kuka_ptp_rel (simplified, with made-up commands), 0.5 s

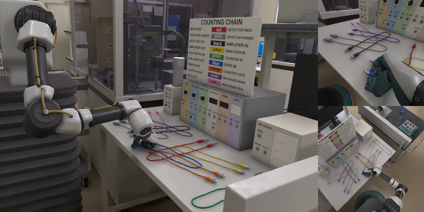R joints -11 37 107 73 -60 -9, 358 -253 797, -18 50 -85, 94 34 0, 4, tips 18 32 106, 19 59 108, 6 43 74, -10 40 66, -22 39 60. Torso joints 380. Base. Camera -84 -1194 1266, 47 84 -27, 87 -48 3

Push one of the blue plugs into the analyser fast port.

GRIP(0.3)
SET_thumb({thumb_x 2.1, thumb_y 14.9, thumb_z -8.0})
SET_index({index_x 2.4, index_y -13.6, index_z -8.8})
SET_middle({middle_x 0.1, middle_y -0.2, middle_z -3.3})
SET_ring({ring_x 0.0, ring_y 0.0, ring_z -3.0})
SET_little({little_x 0.8, little_y 0.0, little_z -3.1})
